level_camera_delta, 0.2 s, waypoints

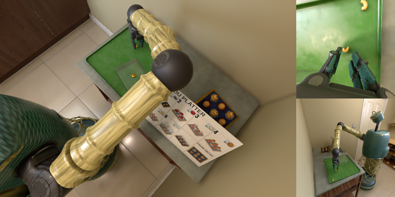R -28 872 612, 1 100 1, 95 -1 30, 31. Base. Camera 930, 4 96 28, 100 -4 0

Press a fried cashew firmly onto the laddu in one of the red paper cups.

R500502500 B500500500
